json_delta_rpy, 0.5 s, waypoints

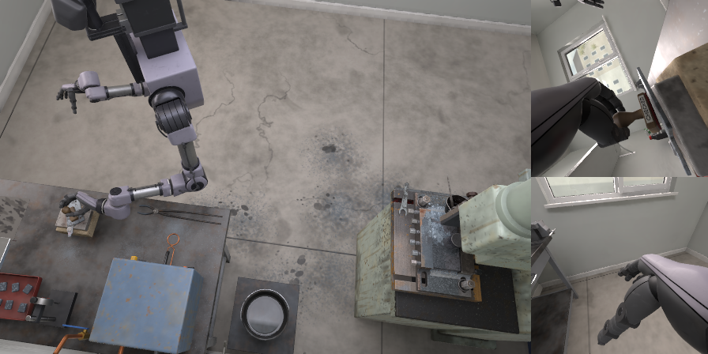R 498 -313 977, 55 28 -79, 44 -90 -2, 96, tips 15 -12 123, 26 105 124, 5 106 125, -16 106 122, -40 102 103. L 576 240 1025, 99 12 -12, -14 97 -17, 25, tips 14 -27 124, 22 -67 125, 5 -68 125, -12 -61 122, -31 -63 110. Base. Camera 24 951 2459, -17 -35 -92, -93 38 2

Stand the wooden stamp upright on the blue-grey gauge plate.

{"right": {"position": {"x": 0.1, "y": 0.1, "z": 0.0}}, "left": {"position": {"x": 0.0, "y": 0.0, "z": -4.0}, "rotation": {"roll": 0.0, "pitch": 0.1, "yaw": 0.0}, "grip": 0.10, "thumb": {"thumb_x": 2.3, "thumb_y": -11.9, "thumb_z": -3.0}, "index": {"index_x": -0.1, "index_y": 5.7, "index_z": -1.2}, "middle": {"middle_x": 0.0, "middle_y": 5.8, "middle_z": -1.8}, "ring": {"ring_x": -0.2, "ring_y": 0.1, "ring_z": 0.0}, "little": {"little_x": 0.2, "little_y": -0.8, "little_z": 0.0}}, "base": {"forward": -0.1, "left": -0.1, "turn_left": 0.0}}
